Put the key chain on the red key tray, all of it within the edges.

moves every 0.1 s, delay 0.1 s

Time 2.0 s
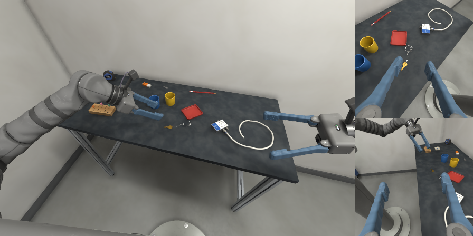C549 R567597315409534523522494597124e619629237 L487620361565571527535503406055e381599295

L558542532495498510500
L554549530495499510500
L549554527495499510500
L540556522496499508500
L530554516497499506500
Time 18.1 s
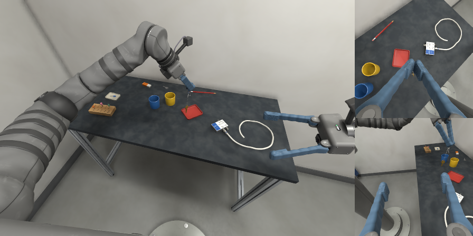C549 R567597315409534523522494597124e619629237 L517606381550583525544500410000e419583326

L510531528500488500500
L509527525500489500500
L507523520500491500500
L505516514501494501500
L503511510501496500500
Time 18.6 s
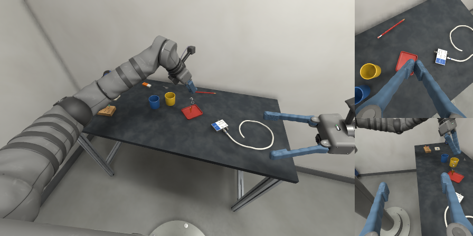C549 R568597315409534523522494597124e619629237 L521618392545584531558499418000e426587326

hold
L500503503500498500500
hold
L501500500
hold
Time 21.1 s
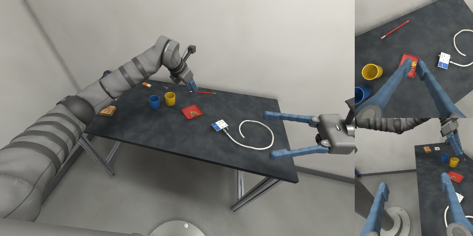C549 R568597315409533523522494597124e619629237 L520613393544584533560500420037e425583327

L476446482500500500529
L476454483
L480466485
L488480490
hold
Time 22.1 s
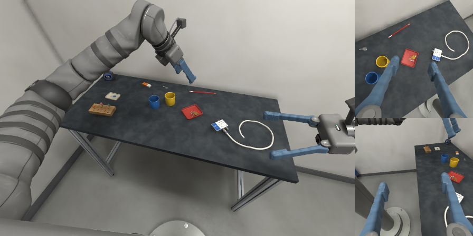C549 R567597315409533523522494597124e619629237 L511592385544584533560500420071e415573327

hold
hold
hold
hold
hold
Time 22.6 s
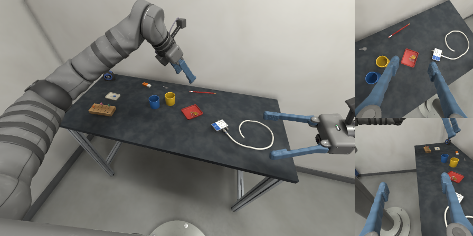C549 R568597315409534523522494597124e619629237 L511592385544584533560500420071e415573327

hold
hold
hold
hold
hold
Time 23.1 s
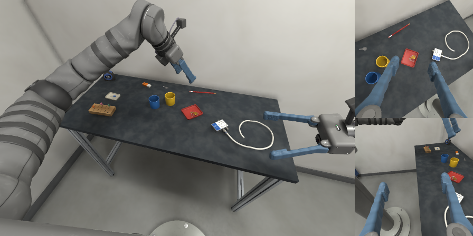C549 R568597315409534523522494597124e619629237 L511592385544584533560500420071e415573327

done
